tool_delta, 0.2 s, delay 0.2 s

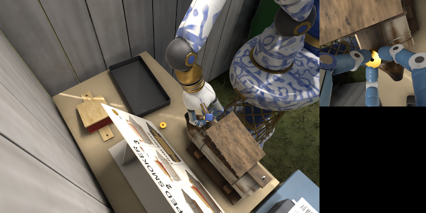R 143 558 328, 38 92 -12, -88 40 27, 15, tips 0 -11 143, 14 8 146, -16 8 146. Base. Camera 719, -1 83 55, 100 1 0

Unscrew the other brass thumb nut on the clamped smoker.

R499499503496480453487t500500500i499499500m501499500 B500500500
